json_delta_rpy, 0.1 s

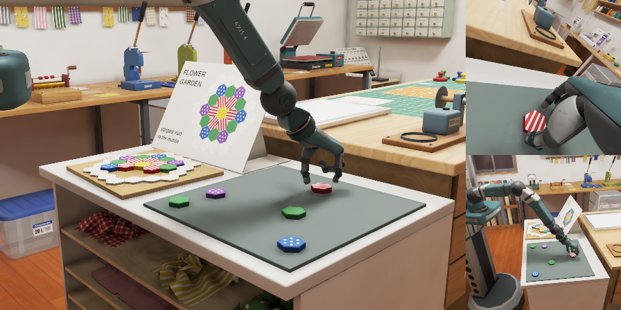R 758 24 40, 7 22 -97, 96 -29 0, 33, tips 15 14 125, 15 80 125, 7 43 74. Base. Camera 137 -961 399, 36 90 -25, 92 -38 -1

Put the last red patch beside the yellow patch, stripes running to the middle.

{"arm": {"position": {"x": -0.4, "y": -0.1, "z": -3.9}}}
